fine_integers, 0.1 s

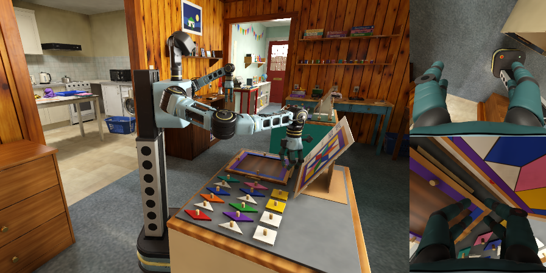R 595 -300 87, 1 0 -100, 28 -96 0, 21, tips 19 -18 131, 19 19 131, -19 18 131, -19 -18 131. L 355 451 260, 0 0 -100, 0 -100 0, 112, tips 19 66 131, 19 -66 131, -19 -66 131, -19 66 131. Base. Camera 274 -1193 504, -6 95 -31, 100 6 0
59467,-30043,8730,-31084,-4374,-134,2083,1860,-1847,13061,1857,1856,13061,-1857,1837,13112,-1857,-1796,13055,35517,45081,25975,31405,-8,-33,11170,1857,6607,13106,1857,-6613,13102,-1857,-6613,13101,-1857,6609,13104,0,0,0

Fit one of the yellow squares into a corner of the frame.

56874,-33983,8446,-31204,-3489,-127,2111,1860,-1825,13062,1857,1858,13059,-1857,1849,13120,-1857,-1752,13042,35522,45042,25991,31421,-11,-17,11170,1857,6607,13106,1857,-6613,13102,-1857,-6613,13101,-1857,6609,13104,10,6,-1
